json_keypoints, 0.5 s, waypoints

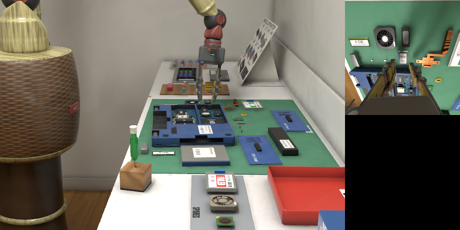R 612 268 53, -5 -23 -97, 96 26 -11, 37. Base. Camera 939 -1521 511, -24 93 -28, 97 25 -1
{"arm": {"points": [617.9, 295.5, 169.3, 584.2, 260.9, 55.8, 639.0, 275.9, 49.3]}, "base": [0.0, 0.0, 0.000]}

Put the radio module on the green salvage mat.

{"arm": {"points": [637.9, 268.9, 206.0, 594.3, 240.2, 94.7, 646.5, 231.3, 89.3]}}
